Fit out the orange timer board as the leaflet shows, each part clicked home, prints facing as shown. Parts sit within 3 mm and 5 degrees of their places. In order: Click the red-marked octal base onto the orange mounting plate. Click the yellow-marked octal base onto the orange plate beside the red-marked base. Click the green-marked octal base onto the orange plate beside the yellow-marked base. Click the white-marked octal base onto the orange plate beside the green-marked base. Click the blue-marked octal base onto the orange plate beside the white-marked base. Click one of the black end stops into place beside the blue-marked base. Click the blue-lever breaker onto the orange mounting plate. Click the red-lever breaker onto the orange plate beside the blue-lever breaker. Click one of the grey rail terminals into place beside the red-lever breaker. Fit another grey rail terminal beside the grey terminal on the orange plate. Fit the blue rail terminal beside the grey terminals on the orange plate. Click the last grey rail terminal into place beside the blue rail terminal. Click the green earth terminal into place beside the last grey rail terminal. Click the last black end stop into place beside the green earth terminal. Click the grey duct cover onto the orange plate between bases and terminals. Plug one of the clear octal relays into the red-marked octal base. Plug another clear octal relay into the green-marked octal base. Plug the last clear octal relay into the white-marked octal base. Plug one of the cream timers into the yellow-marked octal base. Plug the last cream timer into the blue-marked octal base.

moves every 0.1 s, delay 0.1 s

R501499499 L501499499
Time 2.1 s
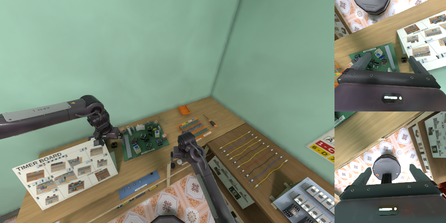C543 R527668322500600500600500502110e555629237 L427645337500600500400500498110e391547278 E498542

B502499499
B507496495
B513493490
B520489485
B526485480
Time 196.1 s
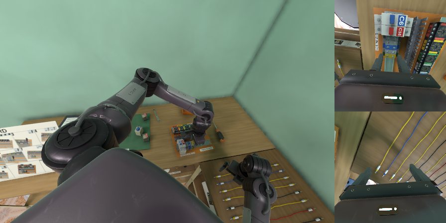C548 R587666279500600500572500431110e546627199 L546663329500600500480500598040e482562342 E543548

L490467501500505500500
L476467502500510500500
L461479504500514500500e463484505
L451493505500517500500e456488503
Re502500502 L447499506500519501500
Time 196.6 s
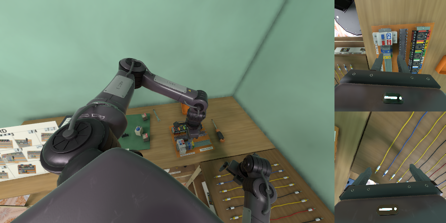C548 R587666279500600500572500431110e546627199 L531652332501600500501500600040e465553345 E543548

L447500505500519501500
L448500505500518500500
L448500505500518500500
L448499505500519500500
L448499505500519501500
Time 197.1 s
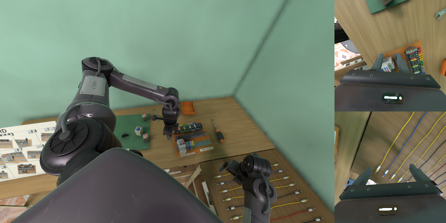C548 R587666279500600500572500431110e547627199 L500652336501600500539500592040e435552339 E543548

L448500505500519501500
L448500505500519500500
L447499505501518500500
L448499505501519500500
L448499505500519501500
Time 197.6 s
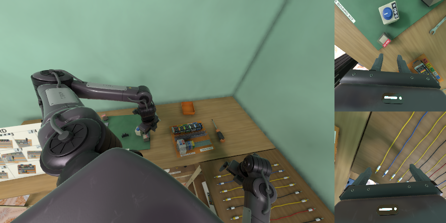C548 R587666279500600500572500431110e547627199 L474652339501600500566499575040e409555319 E543548

L448499506500519501500
L448500506500519500500e476503459
L448500505500519500500e480496463
L448499505500519500500
L450500505501518501500
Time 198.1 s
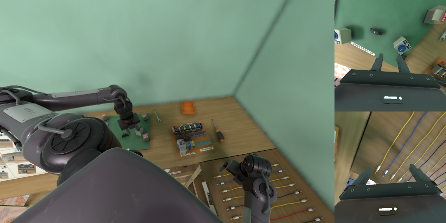C548 R587666279500600500572500431110e548627199 L445652343500600499588500547040e396553298 E543548

L460504504501515500500
L471508502500512500500
L485509501500507501500
L495508500501503501500
L499504499
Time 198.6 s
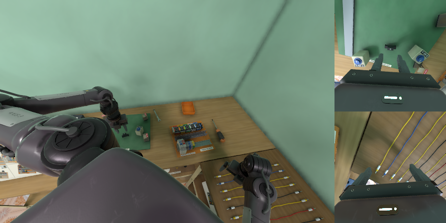C548 R587666279500600500572500431110e548627199 L432656345500600500595500530040e394551293 E543548

L500501499500500500500
hold
hold
hold
L500510499500500500495e501504504
L500520499e502505509
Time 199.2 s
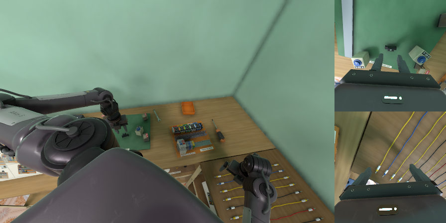C548 R587666279500600500572500431110e548627200 L432659346500600500595500530040e395551294 E543548

L500525499e505505512
L500525499
L500518499
L500509499
L500503498
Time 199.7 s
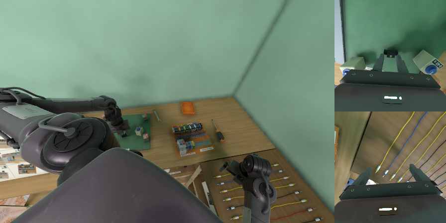C548 R587666279500600500572500431110e548627199 L432670346500600499595500530035e397554299 E543548

hold
hold
hold
hold
L500500499501500500465
hold
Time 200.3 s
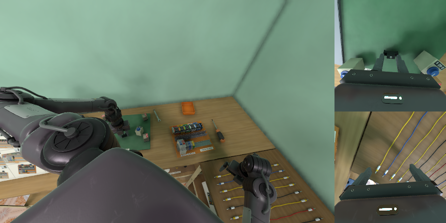C548 R587666279500600500572500431110e548627199 L432671346500600500595500530035e397554300 E543548

L500499498500500500500
hold
hold
hold
L500499499
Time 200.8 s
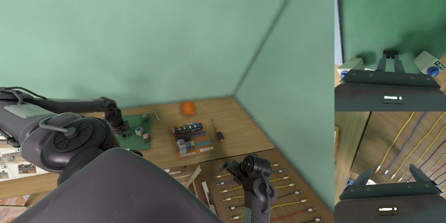C548 R587666279500600500572500431110e548627199 L432671346500600500595500530021e397554300 E543548

hold
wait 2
L500486499
L500472499
L500458498e492497480
L503451497500499500500e493498481
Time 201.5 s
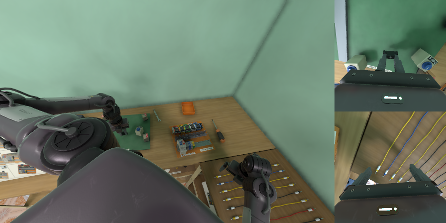C548 R587666279500600500572500431110e548627199 L432657346500600501595500530021e395552293 E543548

L516455497500494500500
Re501500502 L531467496499489500500e503492511
L545482495499485500500e510489528
L553494493500483500500e514494536
L555499492500482500500e517505539
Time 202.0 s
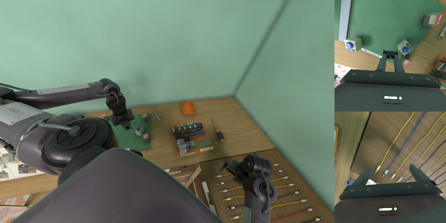C548 R587666279500600500572500431110e547627199 L453645343500600500585500553021e397549300 E543548

L554499491500482500500
L554499492500482500500
L555499492500482499500
L554499492500482499500
L554499492500481500500
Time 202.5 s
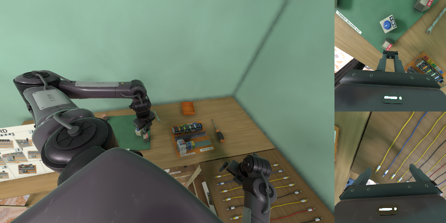C548 R587667279500600500572500431110e547627199 L482646339500600500562500578021e412553323 E543548

L554499493500481500500
L554499493500482500500
L554499492500482500500e551505530
L555499492500482499500e556500526
L554499492500482499500e558494521
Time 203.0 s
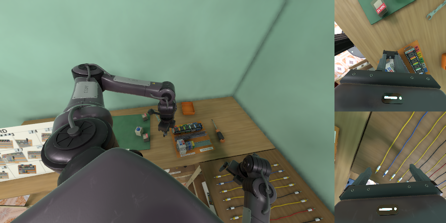C548 R587666279500600500572500431110e547627199 L509645335500600500535500594021e440555340 E543548

L554498492501482500500e559489516
L553498492501482500500e559489511
L553500492500482499500e556496506
L552505492500482499500e555505501
L550511493500482500500e554510496
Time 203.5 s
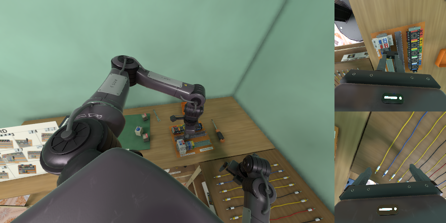C548 R587666279500600500572500431110e547627199 L541647331500600500498500600021e471552345 E543548

L539527494500483500500e545519493
L525540496500485499500e532525492
L511540498501491499500e517522494
L502532499501497499500
L499520499
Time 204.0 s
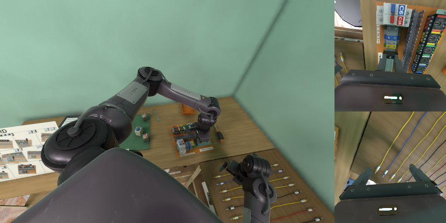C548 R586666279500600500572500431110e546627199 L551664330500600500480500598021e485562341 E543548

L498511499
Le499507499
L500501499
hold
hold
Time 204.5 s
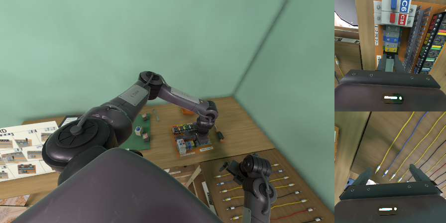C548 R587666279500600500572500431110e547627199 L551667330500600500480500598021e485565341 E543548

L499499499
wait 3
L497501498
L494502498
L495503498
L498504499
L500505499
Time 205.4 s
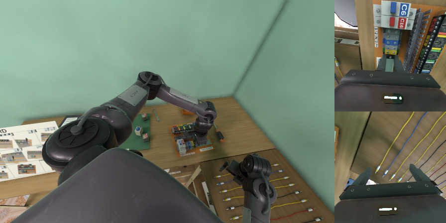C548 R587666279500600500572500431110e547627199 L549668330500600500480500598021e484566341 E543548

L500505499
L500506499
L500507499
L500511499
L499515499
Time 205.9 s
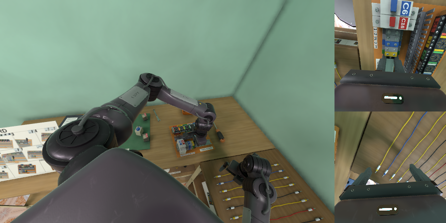C548 R587666279500600500572500431110e547627200 L550671330500600500480500598021e486567341 E543548

L500516499
L499516499
hold
L499514499
L499506499
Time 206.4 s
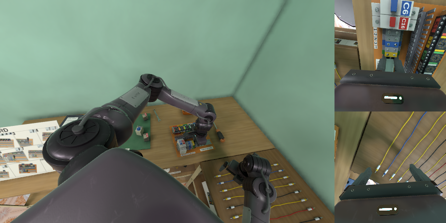C548 R587666280500600500572500431110e548627201 L550671331500600500480500598021e487568342 E543548

L499498499
L499496499
hold
hold
hold
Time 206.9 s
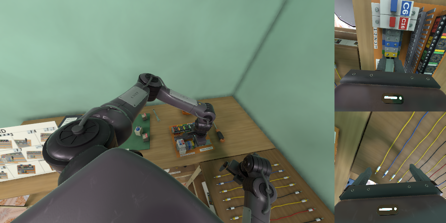C548 R586666279500600500572500431110e546627199 L549671330500600500480500598021e484567341 E543548

L500495499500500500522
hold
hold
hold
hold
hold
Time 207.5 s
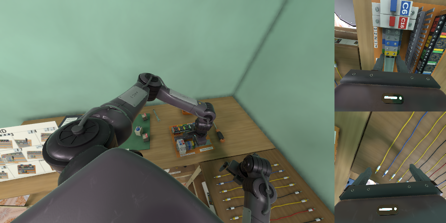C548 R586666279500600500572500431110e547627199 L549669330500600500480500598043e484567341 E543548

L499499499
L500488499
L501475500
L496463501500498500500e492480505
L487459500500495500500
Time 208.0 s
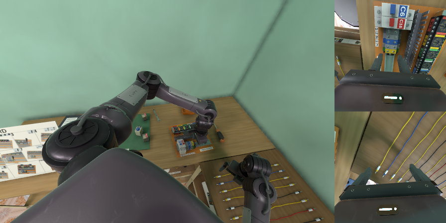C548 R587666279500600500572500431110e546627199 L549662330500600500480500598043e482562342 E543548

L470471502500491500500
L454488504500488501500
L447498505500487501500
L446500504500487500500
L447500504500486500500
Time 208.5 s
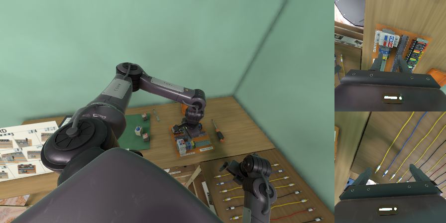C548 R587666279500600500572500431110e547627199 L526652333500600500459500591043e458558344 E543548

L448500504500486500500e450496490
L448500503500487501500e450493487
L447499503500487501500
L447499504500486500500
L447499504500486500500
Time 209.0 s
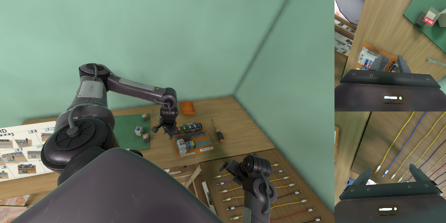C548 R587666279500600500572500431110e547627199 L500652336500600500439500579043e428556335 E543548

L447499504500487500500
L448500504500487500500
L448500504500487501500
L448499504500487501500
L448499504500486500500e469494459
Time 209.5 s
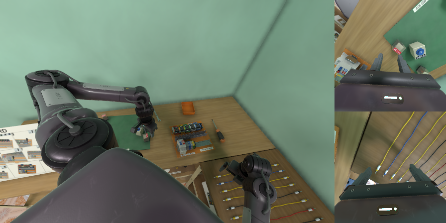C548 R587666279500600500572500431110e547627199 L471653339500600500421500561043e406552315 E543548

L448499504500486500500e474497459
L447499503500487500500
L447499503500487500500
L448500504500487501500
L448500505500486501500
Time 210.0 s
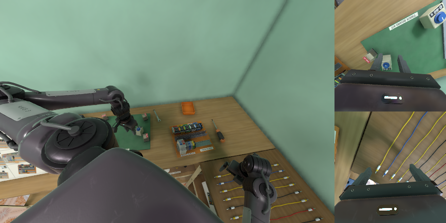C548 R587666279500600500572500431110e548627199 L442653342501600500408501538043e395549294 E543548

L447499504500486500500
L448499504501487500500e495497479
L448499504501487500500e496500482
L448499503500486500500e498499489
L447499503500486501500e499500493
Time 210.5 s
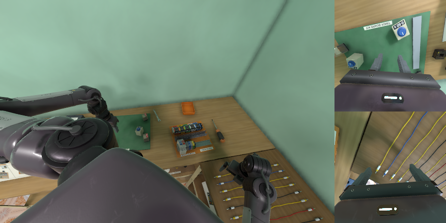C548 R587666279500600500572500431110e548627199 L413653345501600500401501513043e392547284 E543548

L449500504500487501500
L459504503500490500500
L472508502501492500500
L485509501501495501500
L494507499500497501500
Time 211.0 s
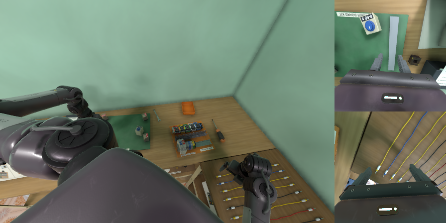C548 R588666279500600500572500431110e548627199 L392655347501600500400501493043e393547284 E543548

L499504499
hold
L500500499
hold
hold
hold
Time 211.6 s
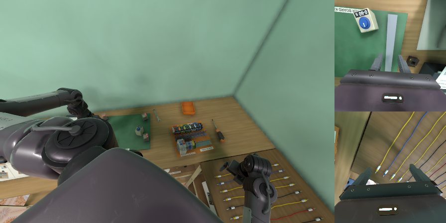C548 R588666279500600500572500431110e548627200 L391657348500600500400500491043e393548285 E543548

L501507499
L501516499
L500526499
L500531499
L500528499e504513513
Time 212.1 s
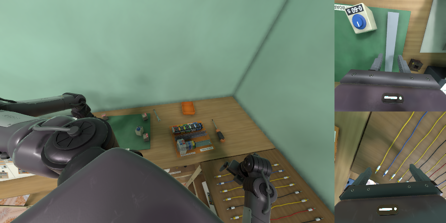C548 R588666279500600500572500431110e548627200 L391668348500600500400500491043e394551290 E543548

L500521499e503511510
L500513499e502508508
L500507498
L500502498
L501500499
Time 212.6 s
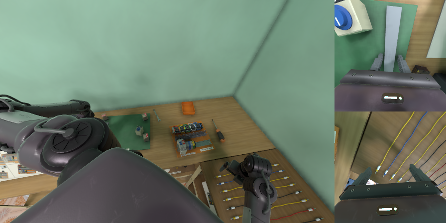C548 R588666279500600500572500431110e548627199 L391675348500600500400500491043e394555292 E543548

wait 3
L500499499500500500460
L500499499500500500460
L500499499500500500460
hold
L500499498500500500464
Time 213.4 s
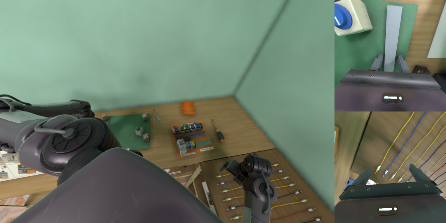C548 R588666279500600500572500431110e548627199 L391675348500600500400500492030e395555293 E543548

hold
hold
hold
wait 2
L500486499
L500471499
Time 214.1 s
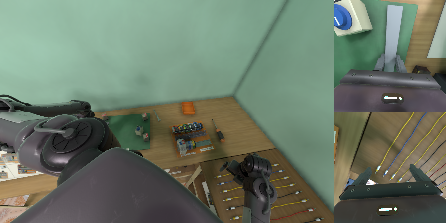C548 R588666279500600500572500431110e548627199 L391673348500600500400500492029e394554291 E543548

L501457498
L505451498
L521459498500505500500
L539474499500511500500e499495494
L550488500500514500500
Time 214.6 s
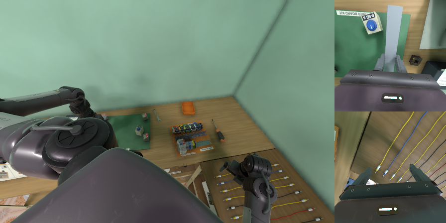C548 R588666279500600500572500431110e548627200 L400653348500600500400500500029e392547284 E543548

L554496500500515499500
L555499498500515499500
L555499498500515500500
L555499498500515500500
L555499499500515500500e509509529
